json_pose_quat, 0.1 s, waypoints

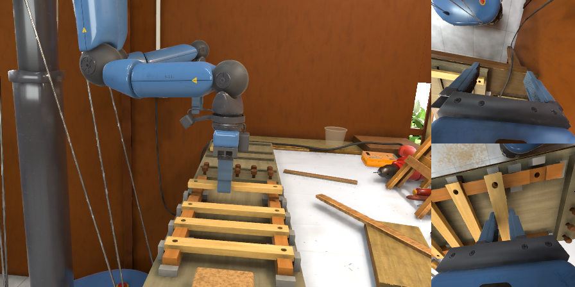R 368 -387 79, 0 0 -100, 22 98 0, 25. L 364 304 137, 0 -1 -100, 21 98 -1, 94. Base. Camera 241 -1128 349, 13 96 -24, 99 -13 4
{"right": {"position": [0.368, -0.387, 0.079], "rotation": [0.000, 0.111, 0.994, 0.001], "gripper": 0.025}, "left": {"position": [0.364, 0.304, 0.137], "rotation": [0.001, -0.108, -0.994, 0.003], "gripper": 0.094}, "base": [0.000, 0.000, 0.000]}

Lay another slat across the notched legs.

{"right": {"position": [0.368, -0.389, 0.072], "rotation": [0.001, 0.110, 0.994, -0.001], "gripper": 0.000}, "left": {"position": [0.364, 0.305, 0.137]}}
